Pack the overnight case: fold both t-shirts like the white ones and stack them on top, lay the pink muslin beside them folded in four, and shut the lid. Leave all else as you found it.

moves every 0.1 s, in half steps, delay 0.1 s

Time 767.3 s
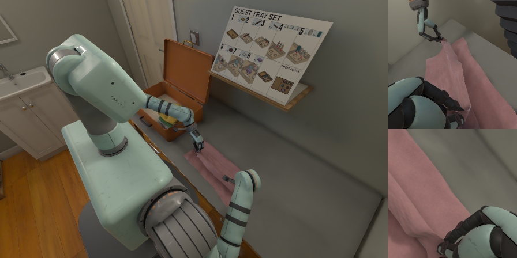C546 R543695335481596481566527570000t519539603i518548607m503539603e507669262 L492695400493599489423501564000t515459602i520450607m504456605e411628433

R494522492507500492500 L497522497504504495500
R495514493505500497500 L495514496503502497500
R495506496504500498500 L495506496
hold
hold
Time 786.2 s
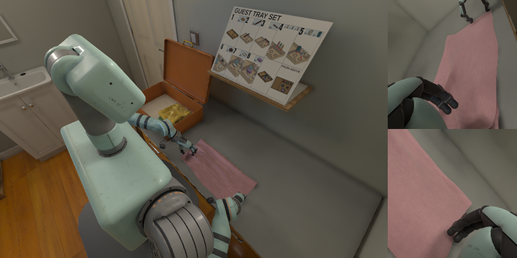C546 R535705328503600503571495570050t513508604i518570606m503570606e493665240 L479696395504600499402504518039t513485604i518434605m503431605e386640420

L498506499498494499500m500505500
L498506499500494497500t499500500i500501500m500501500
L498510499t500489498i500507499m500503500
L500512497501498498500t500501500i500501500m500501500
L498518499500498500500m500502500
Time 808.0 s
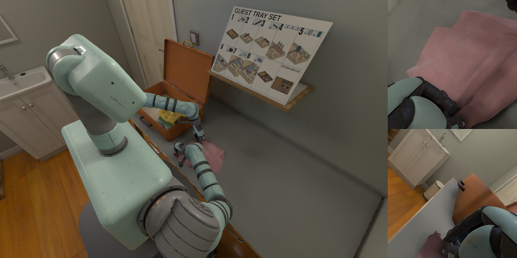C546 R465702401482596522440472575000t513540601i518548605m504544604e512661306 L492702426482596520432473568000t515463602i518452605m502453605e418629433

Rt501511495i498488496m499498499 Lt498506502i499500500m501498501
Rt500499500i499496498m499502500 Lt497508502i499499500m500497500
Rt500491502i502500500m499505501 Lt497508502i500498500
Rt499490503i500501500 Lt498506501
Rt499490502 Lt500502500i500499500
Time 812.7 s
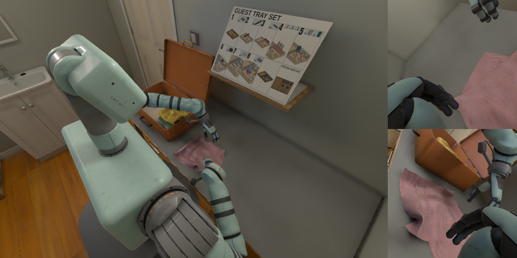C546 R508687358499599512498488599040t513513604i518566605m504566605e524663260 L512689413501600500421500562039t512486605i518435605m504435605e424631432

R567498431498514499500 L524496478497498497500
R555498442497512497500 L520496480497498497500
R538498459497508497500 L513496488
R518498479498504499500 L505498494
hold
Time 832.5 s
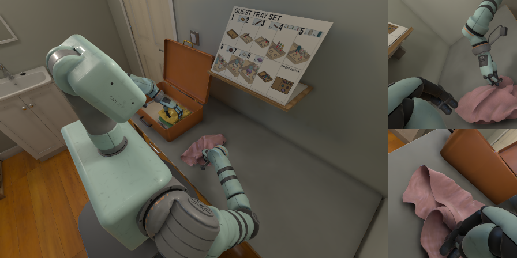C546 R504704387499600502461498592000t512559594i519536600m503536600e532657294 L464654424513599496404514524044t513489605i518432606m504432605e372582426

R501480493502500501500t498474510i500511503m500510504
R501484493502502501500t499474508i501512502m500511503
R501488493502502501500t499480507i502507502m500507502
R501490493t498475507i503512503m500512502
R501490493503502500500t498478506i502509503m500508502
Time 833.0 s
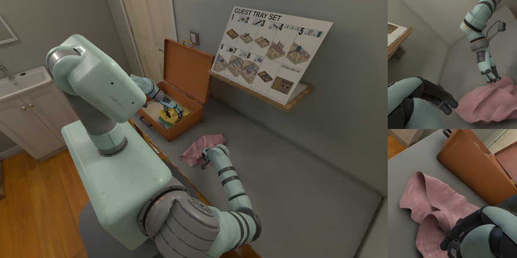C546 R504701386498600504462496592000t512549598i519542602m503544603e533657293 L464654424513599496404514524044t513489605i518432606m504432605e372582426

R502490494t497473506i502513503m500512502
R502490494t499489502i500504501m500502501
R501490493502500501500t501491501i499506501m500506501
R501492493t501497500i499503500m500502500
R501494493502502501500t501493500i499508500m500507500
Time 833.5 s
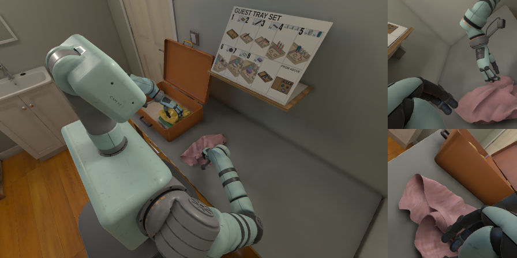C546 R505699385498600505463494593020t510523605i520555605m503556606e534657291 L464654424513599496404514524044t513489605i518432606m504432605e372582426

R500494494t501499500i498501500m500501500
R500494494t501494500i498505500m500505500
R500496494502502501500t501498500i499502500m500502500
R500498494t501493500i500506500m500506500
Ri499504500
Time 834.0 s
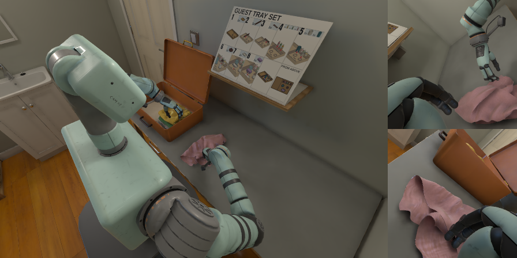C546 R505698384497600506465493593032t512517605i518562605m503561605e534657289 L464654424513599496404514524044t513489605i518432606m504432605e372582426

R500496497501500498500
R500496497
Ri500501500
R500498497
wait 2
R500500503
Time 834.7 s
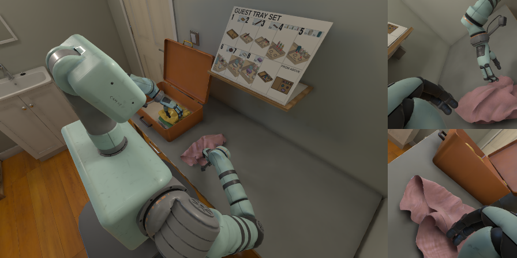C546 R505698384498600507465493593040t512513605i518565605m503565606e533658289 L464654424513599496404514524044t513489605i518432606m504432605e372582426

R499502510500498500500
R497504513500496500500
R498508514500496500500
R499510510500496500500
R499512507
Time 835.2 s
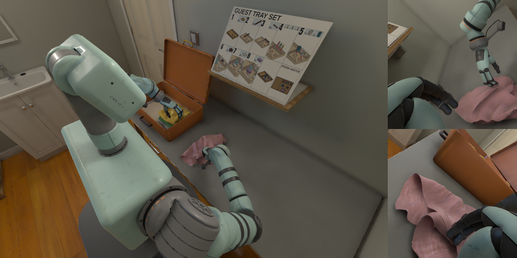C546 R505700387497600506462493592040t512512605i518566605m503565606e533657292 L464654424513599496404514524044t513489605i518432606m504432605e372582426

R499514504
R500516500
R501514498
R500508500
R498502499
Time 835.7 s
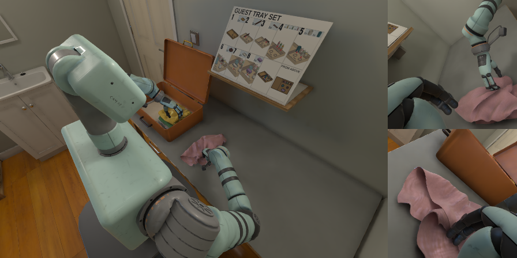C546 R505705388497600506462493592041t512512605i518566605m503565606e532657294 L464654424513599497404514524044t513489605i518432606m504432605e372582426

R500502497t501501499
Rt501502499
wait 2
R500502497
R500504497t501502500
hold
Rt501503501
R498504499
hold
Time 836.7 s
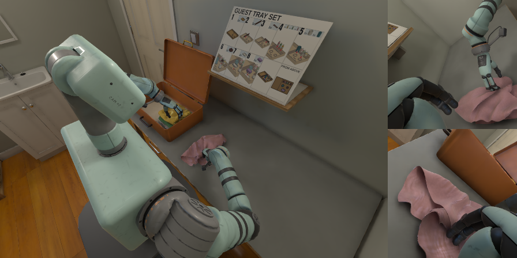C546 R505705388498600506462494592041t513512604i518566605m503565606e532657294 L464654424513599497404514524044t513489605i518432606m504432605e372583426

hold
R500508497t501504500i500497500m500497500
R500510497i500498500m500498500
R500510497503500503500t501512498i500494499m500496499
Rt501519496i500490498m501494498
R500510497t502522496i500489498m501494498
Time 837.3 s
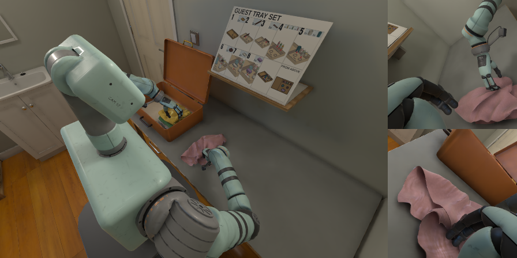C546 R505705388497600506462493592036t512513604i518561605m503562605e532657294 L464654424514599497404514524044t513489605i518432606m504432605e372583426

R498510499504500501500t502519496i500491498m500494499
R498506499t501512497i500494499m500495499
Rt501507498i500495499m500495499
R500502497502500501500t500505500i500495500m500495500
R500500494502500501500t500504500m500496500
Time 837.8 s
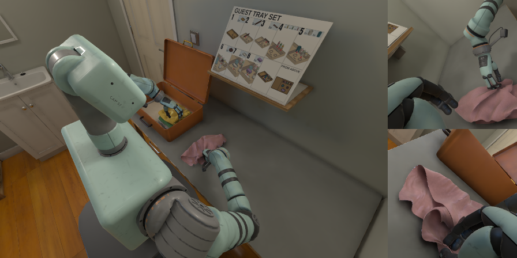C546 R505706389497600508462492592005t514535600i518550602m504555603e531658293 L464654424513599496404514524044t513489605i518432606m504432605e372583426

R500502494502500501500t500504499i500496499m500496500
Rt500506498i499494498m500495499
Ri499493498m500496500
R501502496503500500500
Rt501507498i500492498m500497500
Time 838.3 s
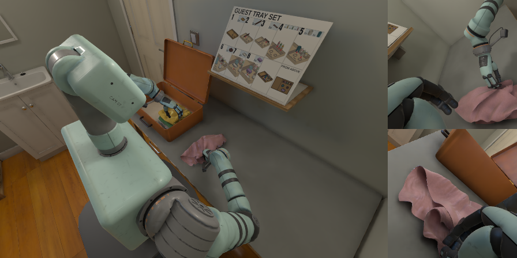C546 R504706388496599509462490592000t514537601i517549603m504548603e531658292 L464654424513599497404514524044t513489605i518432606m504432605e372582426

Ri500492498
Rt501508497i500491497m500497499
Rt501509497m500497499
R500504497i500490497m500497499
hold
Rm500496499
Rt500510496i499490496
hold
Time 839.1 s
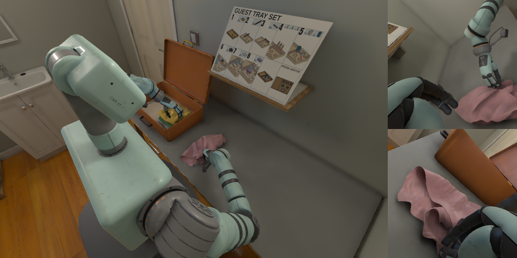C546 R505706389496599510462489592000t515536602i518548604m503546604e531658292 L465654424513599497404514524044t513489605i518432606m504432605e372583426

Rt500511496i499489496
hold
R501502496
R501490496m500496499
R502472494t500511495
R504450495502502501500t500512495
R505436497502504501500i499488495m501497498
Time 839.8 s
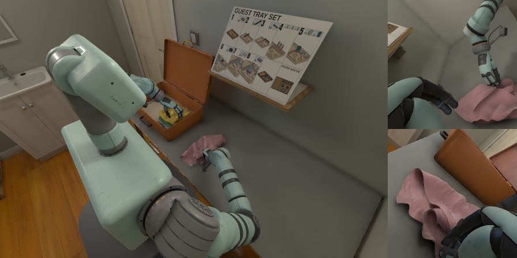C546 R505702388496599510462489592000t514536602i518548605m503544604e533657292 L465654424513599496404514524044t513489605i518432606m504432605e372582426

R505432497503504500500
R505432497504504501500
R506432500506504502500
R506432500506502502500m500496499
R508434499506502502500e513488503
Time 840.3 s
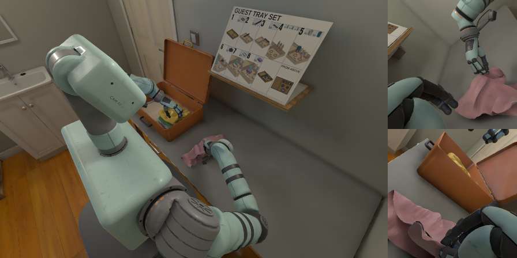C546 R507684388495599514466485593000t514537602i519548605m504545604e538653292 L464654424513599496404514524044t513489605i518432606m504432605e372582426

R509434502509504502500
R510432504509504502500
R510434504507504504500
R512434505507504504500
R512432505509504502500
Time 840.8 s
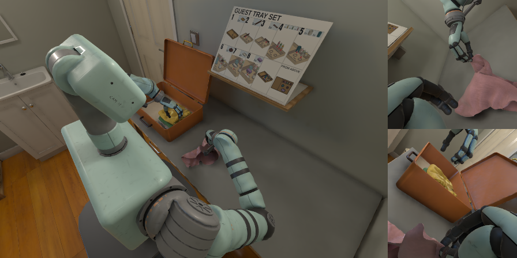C546 R509666390493597521469478593000t514536602i519548605m504544604e543649294 L464654424513599496404514524044t513489605i518432606m504432605e372582426

R512434505507504501500
R512434505509504502500
R509434505507504504500
R512434505507504504500e513480516
R512434505509504502500e511480518
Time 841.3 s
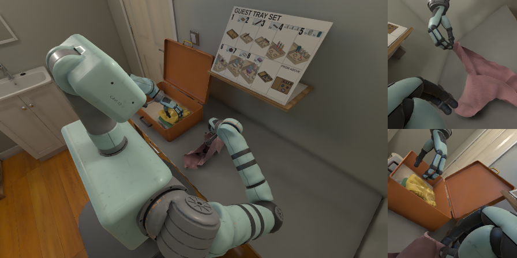C546 R512650392492596528473471592000t514536602i519548605m504544604e547644296 L465654424513599496404514524044t513489605i518432606m504432605e372582426

R509434505509504502500e513476516
R507432504509504502500e513476516
R509432502510504501500
R507434504511504502500
R507434504511504502500
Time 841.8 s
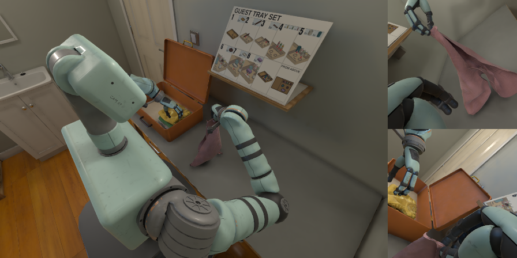C546 R515632394491593536477463590000t514536602i519548605m504544604e550637301 L465654424513599496404514524044t513489605i518432606m504432605e372582426

R507432504511504502500
R506432502511504502500
R507434501511504502500
R509434502513504503500
R507434504513504503500e503478518
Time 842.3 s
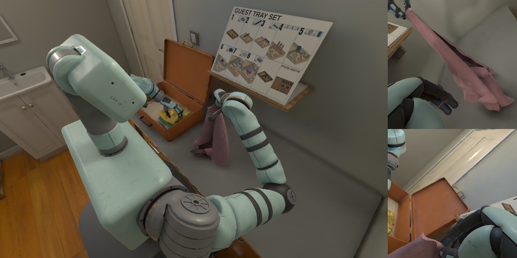C546 R517612397491588547482453586000t514536602i519548605m504544604e554628305 L465654424513599496404514524044t513489605i518432606m504432605e372582426

R506434502511504502500e501478520
R506434502511504502500
R506434502511504502500
R506448500509504502500
R504464498506502502500
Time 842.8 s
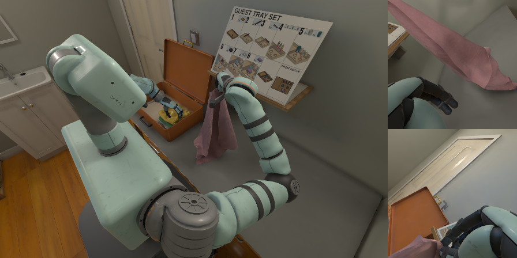C546 R519596399491583555486444582000t514536602i519548605m504544604e555622309 L465654424513599496404514524044t513489605i518432606m504432605e372582426

R501480498
R500492497
hold
hold
hold
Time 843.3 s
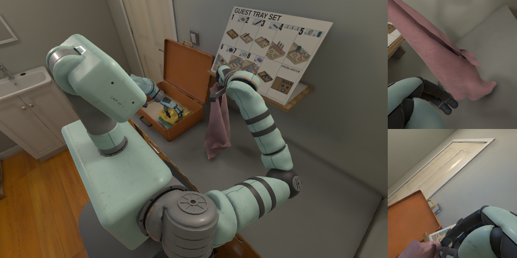C546 R519591399491582557487442581000t514536602i519548605m504544604e556619310 L465654424513599496404514524044t513489605i518432606m504432605e372582426

hold
R500498494
R501498493
hold
hold
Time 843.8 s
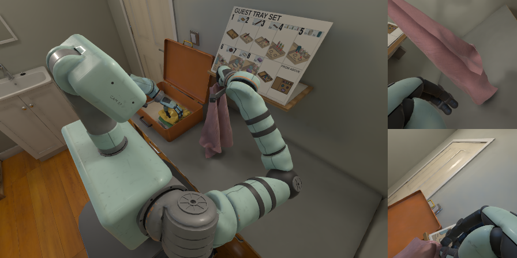C546 R519591399491582557487442581000t514536602i519548605m504544604e556620310 L465654424513599496404514524044t513489605i518432606m504432605e372582426

hold
hold
hold
hold
hold
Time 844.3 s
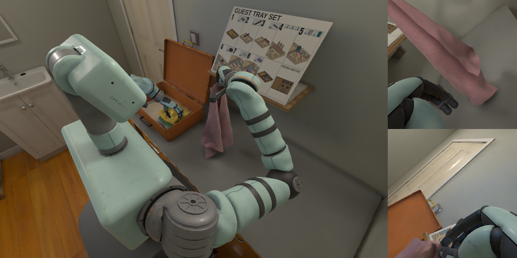C546 R519591399491582557487442581000t514536602i519548605m504544604e556620310 L465654424513599496404514524044t513489605i518432606m504432605e372582426

hold
hold
hold
hold
hold
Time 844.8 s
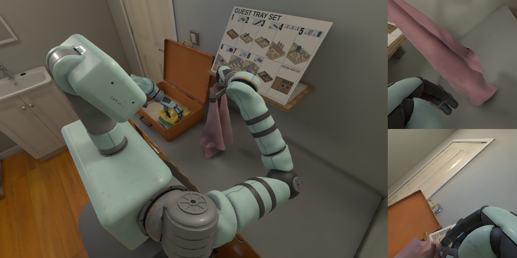C546 R519591399491582557487442581000t514536602i519548605m504544604e556620310 L465654424513599496404514524044t513489605i518432606m504432605e372582426

hold
hold
hold
hold
hold
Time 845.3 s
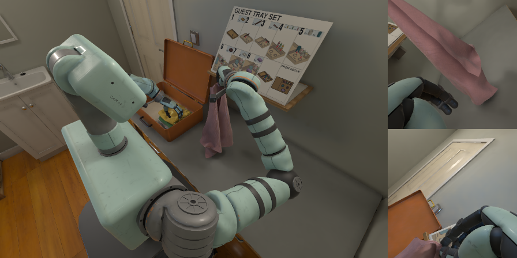C546 R519591399491582557487442581000t514536602i519548605m504544604e556620310 L465654424513599496404514524044t513489605i518432606m504432605e372582426

hold
hold
hold
hold
hold
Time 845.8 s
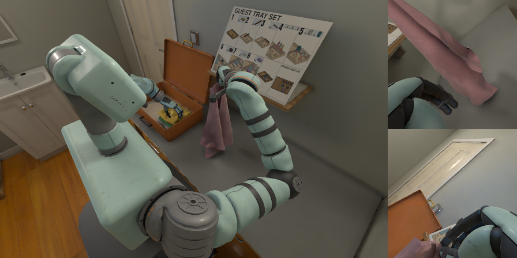C546 R519591399491582557487442581000t514536602i519548605m504544604e556620310 L465654424513599496404514524044t513489605i518432606m504432605e372582426

hold
hold
hold
hold
hold
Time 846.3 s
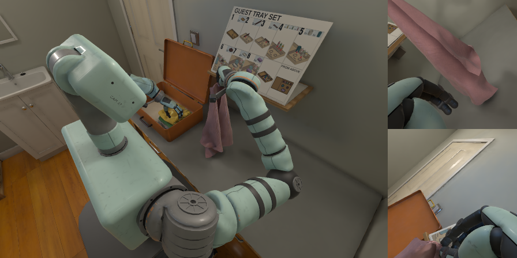C546 R519591399491582557487442581000t514536602i519548605m504544604e556620310 L465654424513599496404514524044t513489605i518432606m504432605e372582426

hold
hold
Le493518499
Le483544496
L498498496e475564492
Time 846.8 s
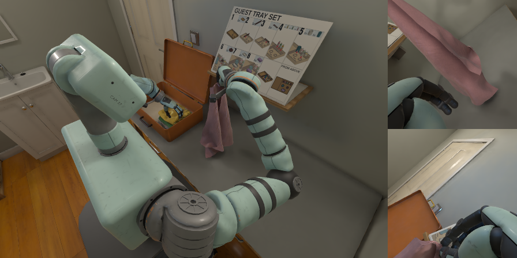C546 R520591399491582557487442581000t514536602i519548605m504544604e556619310 L465654424513599496404514524044t513489605i518432606m504432605e371584426

Le478584489
Le477602483
Le487612478
Le498616475
Le511620469
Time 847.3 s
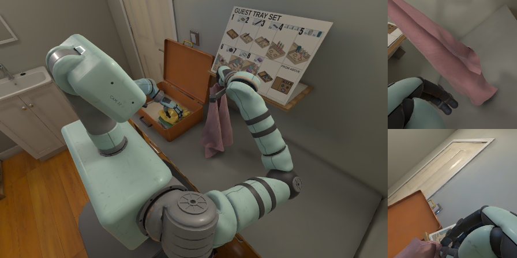C546 R519591399491582557487442581000t514536602i519548605m504544604e556619310 L464654424514599496404514524044t513489605i518432606m504432605e365614420

Le524622466
R500496497 L500496497e537614463
Le548606460
Le561600457
Le568588458
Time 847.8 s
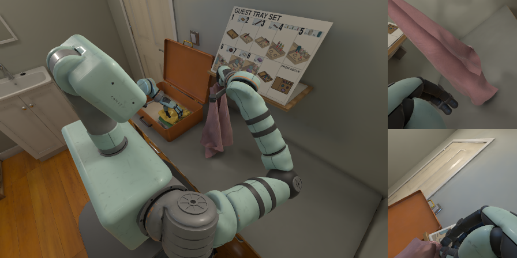C546 R519591399491582557487442581000t514536602i519548605m504544604e556619310 L464654424514599496404515524044t513490605i518432606m504432605e372639412

Le552556473
hold
hold
hold
hold
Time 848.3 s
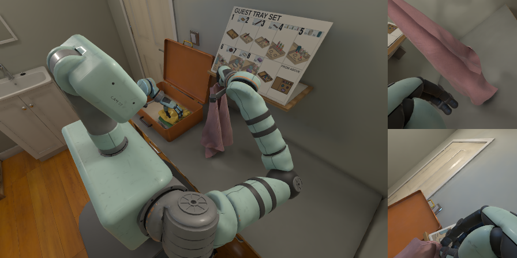C546 R519591399491582557487442581000t514536602i519548605m504544604e556619310 L464654424514599496404514524044t513490605i518432606m504432605e382652405

R504494490 L508498491496496499500
R510492482501502498500 L517498483490490496500
R518490476 L524498476484484494500
R521490473 L528498471480480493500e518524476
R519490472502500501500 L529498470478480492500e520528470
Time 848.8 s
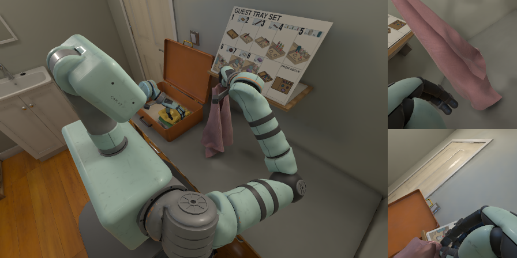C546 R523590395492581558488442580000t514536602i519548605m504544604e558619306 L469654419518597487403520511044t513490605i518432606m504432605e385655402

R519488472 L529498470479480490500e519528469
R519488472502502501500 L529500470478478492500e519528466
R521488473 L529500470478478492500e520528464
R519490474 L529500470478480492500e520526462
R517490475501500498500 L527502468478480492500e522526459
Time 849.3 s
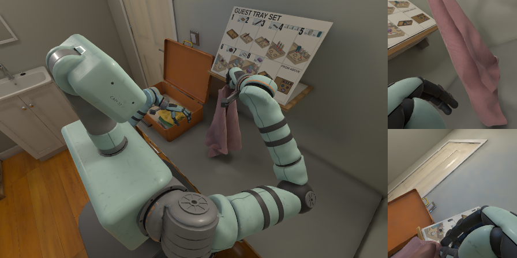C546 R528588388491581559489441580000t514536602i519548605m504544604e561619300 L478655411530591471405527487044t513490605i518432606m504432605e390662393

R517490475501502498500 L527500468478480492500
R519490474503502500500 L529502470478480492500
R518490476e503506481 L528502471477482493500
R515492476e502506483 L529502470474486496500
R515492476 L529502470471488496500
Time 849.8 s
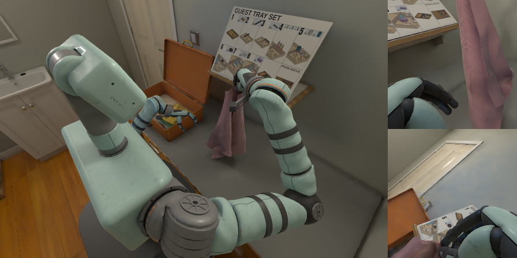C546 R533586382492580560489439579000t514536602i519548605m504544604e562619295 L486655404541582460410528466044t513490605i518432606m504432605e395667384

R517490477 L528504471471490496500
R517492477 L528506471471490496500
R517492477 L528504471471488496500
R514492478502500501500 L529504470471488496500e507506482
R514492478 L529504470471488496500e498502493
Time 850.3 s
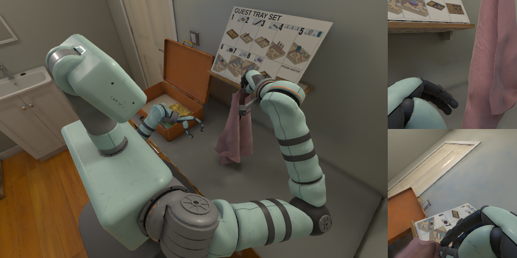C546 R538584376492580560489439579000t514536602i519548605m504544604e564619289 L494657395548567443415519450044t513490605i518432606m504432605e401670375

R514492481 L526506470471490496500e498502490
R514492481501500498500 L526506470471490496500e499500486
R514492481 L526506470471488496500e500500484
R513492482 L526506470473488498500e503502484
R509494484 L521506476477492499500e502502489
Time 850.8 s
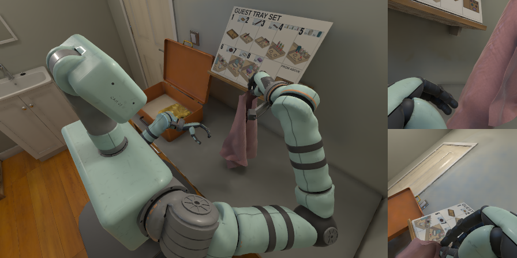C546 R543583371492579561489439578000t514536602i519548605m504544604e564619283 L503659387556548433422505438044t513490605i518432606m504432605e400671371

R506496490 L514502483484494497500e501500493
R501496496 L507500492493496499500
hold
hold
hold
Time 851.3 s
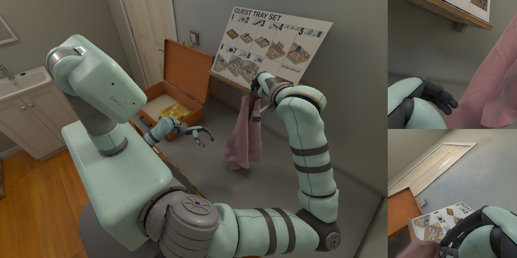C546 R544583369492579561489439578000t514536602i519548605m504544604e565619281 L506659383559541431424500435044t513490605i518432606m504432605e401671369

hold
L496496499
R496496502
L497498500
L497498500
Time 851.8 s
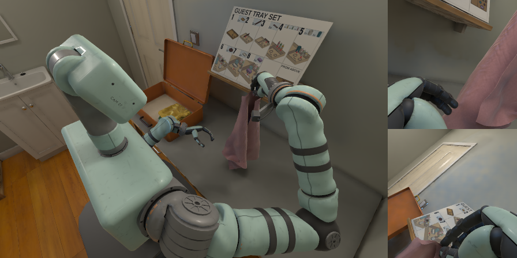C546 R544583370492579561489439578000t514536602i519548605m504544604e565619281 L506659383559541431424500435044t513490605i518432606m504432605e400671369

hold
hold
hold
hold
hold
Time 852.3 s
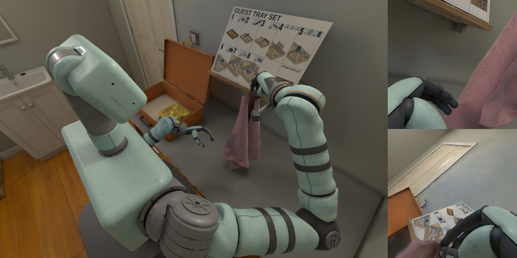C546 R544583370492579561489439578000t514536602i519548605m504544604e565619281 L506659384559541431424500435044t513490605i518432606m504432605e400671369

hold
hold
hold
hold
hold
hold
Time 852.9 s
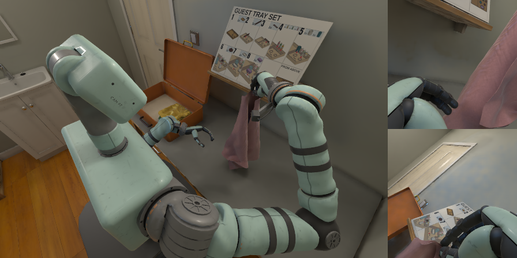C546 R544583370492579561489439578000t514536602i519548605m504544604e565619281 L506659384559541431424500435044t513490605i518432606m504432605e400671369

hold
hold
hold
hold
hold
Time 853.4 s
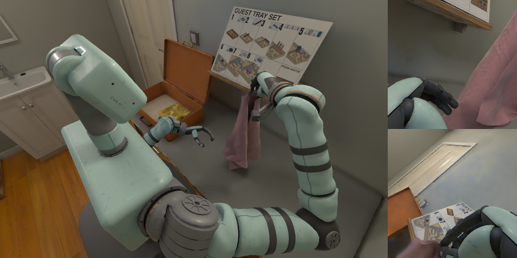C546 R544583370492579561489439578000t514536602i519548605m504544604e565619281 L506659384559541431424500435044t513490605i518432606m504432605e400671369

hold
L505498497498504499500e503500515
L514498496498506499500t500498500e506498529
L521496494498510499500t500499500i500501500m500501500
L526496491497514497500t500499500i500500499m500501500
L526498488497514497500t500495500i500503500m500502500
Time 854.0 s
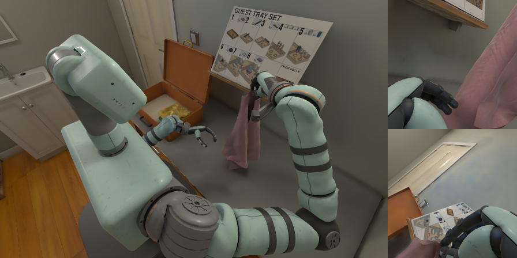C546 R544583370492579561489439578000t514536602i519548605m504544604e565619281 L510659382554539426419500441043t513488605i518433605m504433605e404670376

L525498487498512496500t500499500i500502500
L523496483500512497500t500494500i500504500m500502500
L520496480498510499500t500501500i500500499m500501500
L517498480i500499500e516498512
L517500477e509498513
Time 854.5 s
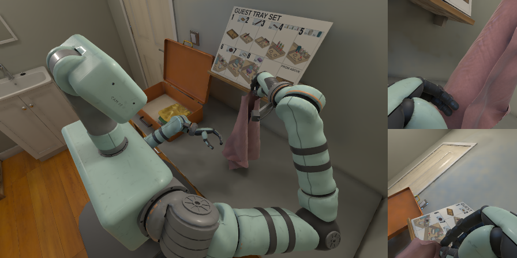C546 R544583370492579561489439578000t514536602i519548605m504544604e565619281 L516659378548537420414500449037t513485605i518436605m504435605e409670380

L517502477500500500500
L517502477
L517502477e513500500
L515502476e508496512
L511502481e506498508
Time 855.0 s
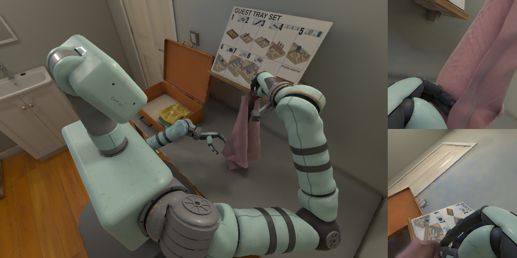C546 R544583370492579561489439578000t514536602i519548605m504544604e565619281 L521660372548537420414500449040t513487605i518434605m504435605e412670381

L508502488e507500498
L502500494
hold
hold
Lt500497500i500503500m500503500
Lt500495500i500505500m500505500
